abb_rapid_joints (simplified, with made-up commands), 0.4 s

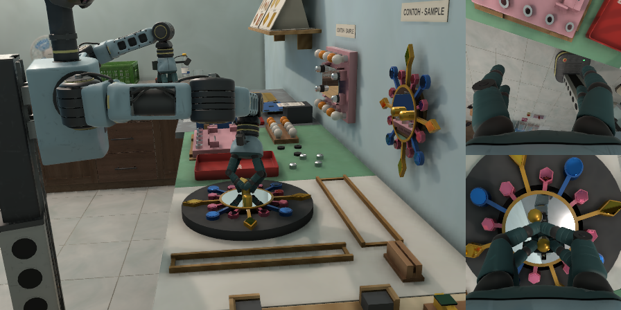R joints 91 32 -103 92 -88 103 93, 442 -194 60, -23 -35 -91, -83 55 0, 0, tips 19 -8 126, 19 2 123, -19 17 130, -19 -17 130. L joints 152 84 -133 113 103 -106 118, 383 395 227, 0 0 -100, 0 -100 0, 112, tips 19 66 131, 19 -66 131, -19 -66 131, -19 66 131. Torso joints 714. Base. Camera 53 -1240 488, 31 90 -29, 94 -34 -4
T_ROB_R: MoveAbsJ [91.5,32.3,-103.2,92.2,-88.0,102.5,93.3], v10, fine, tool0;
T_ROB_R: g_MoveTo 0.0;
T_ROB_R: Set_thumb [18.6,-7.9,125.5];
T_ROB_R: Set_index [18.6,1.6,123.0];
T_ROB_R: Set_middle [-18.6,16.8,130.1];
T_ROB_R: Set_ring [-18.6,-16.6,129.8];
T_ROB_L: MoveAbsJ [152.2,84.1,-132.7,112.6,102.6,-105.6,118.0], v10, fine, tool0;
T_ROB_L: g_MoveTo 111.7;
T_ROB_L: Set_thumb [18.6,66.1,131.0];
T_ROB_L: Set_index [18.6,-66.1,131.0];
T_ROB_L: Set_middle [-18.6,-66.1,131.0];
T_ROB_L: Set_ring [-18.6,66.1,131.0];
Set_torso [713.9];
Set_base [0.0,0.0,0.0];

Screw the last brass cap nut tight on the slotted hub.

T_ROB_R: MoveAbsJ [91.5,32.3,-103.1,92.1,-87.9,102.6,93.4], v10, fine, tool0;
T_ROB_R: g_MoveTo 21.5;
T_ROB_R: Set_thumb [18.6,-18.5,129.7];
T_ROB_R: Set_index [18.6,15.0,128.5];
T_ROB_R: Set_middle [-18.6,10.9,127.9];
T_ROB_R: Set_ring [-18.6,-11.7,128.6];
